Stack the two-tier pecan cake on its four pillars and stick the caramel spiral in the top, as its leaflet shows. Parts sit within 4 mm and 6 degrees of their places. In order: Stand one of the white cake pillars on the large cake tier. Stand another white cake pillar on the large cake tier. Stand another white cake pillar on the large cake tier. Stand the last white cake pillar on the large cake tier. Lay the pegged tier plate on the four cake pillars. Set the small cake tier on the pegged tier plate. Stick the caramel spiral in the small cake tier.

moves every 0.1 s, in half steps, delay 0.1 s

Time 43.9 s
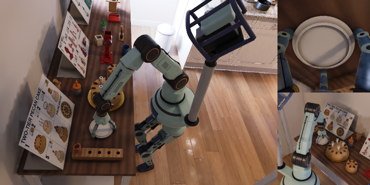C548 R480787434500600500548500412138t500423646i567538647m434538647e527658466

Rt500499501i500501500m504498500
Rt500501501i497498501m503498501
Rt500506502i490494503m508495503
Rt500512503i484490504m513492504
R500496500t500513503i484490504m515491504
R500472500
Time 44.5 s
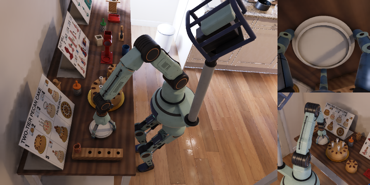C548 R480787434500600500548500412134t500424647i565538647m435537647e527658466

R499444503
R497422508494502500500
R495412515486504501500
R492410523475506503500
R489414528469510503500
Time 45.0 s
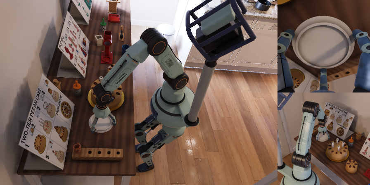C548 R479771435499600495547496412134t500424647i565537647m436537647e535650472

R485420534465510505500
R483422539464510506500
R481428544465510505500
R478432549465510505500
R475440557464510506500
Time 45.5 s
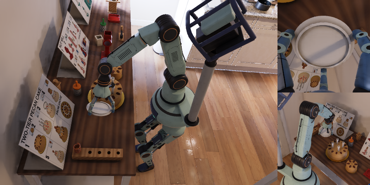C548 R475749444492593464540470413134t500424647i565537647m436537647e549641486

R471446563464510506500
R470458561467508504500
R471468558471508503500
R477480545477506502500t500512502i486490503m514491503
R484490532486504503500
